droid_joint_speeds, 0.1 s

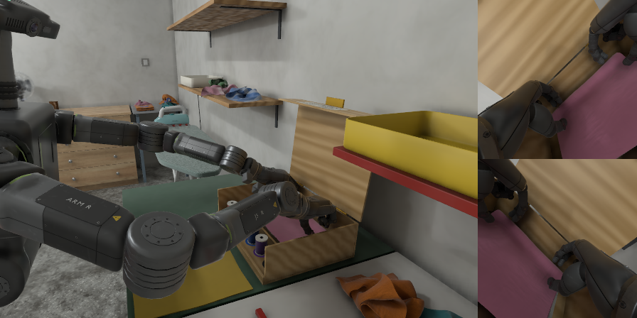R joints 76 37 -73 68 49 -32 27, 736 -218 54, 36 7 -93, 90 25 36, 33, tips 15 23 124, 24 71 125, 6 71 125, -10 41 66, -22 40 59. L joints 85 3 -90 52 31 -41 61, 736 -46 57, 36 -6 -93, -90 24 -36, 32, tips 15 -23 124, 23 -70 125, 6 -71 125, -10 -41 65, -22 -40 59. Torso joints 219. Base. Camera 280 -794 492, 35 88 -32, 93 -37 -1

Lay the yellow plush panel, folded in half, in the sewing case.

[0.07, 0.04, 0.00, 0.07, 0.11, -0.11, -0.03, 0.66, 0.000, 0.000, 0.000, 0.000, 0.000, 0.000, 0.000, 0.000, 0.000, 0.000, 0.000, 0.000, 0.000, 0.000, 0.000, 0.06, 0.04, 0.03, 0.08, 0.15, -0.08, -0.09, 0.66, 0.000, 0.000, 0.000, 0.000, 0.000, 0.000, 0.000, 0.000, 0.000, 0.000, 0.000, 0.000, 0.000, 0.000, 0.000, 0.000, 0.000, 0.000, 0.00]
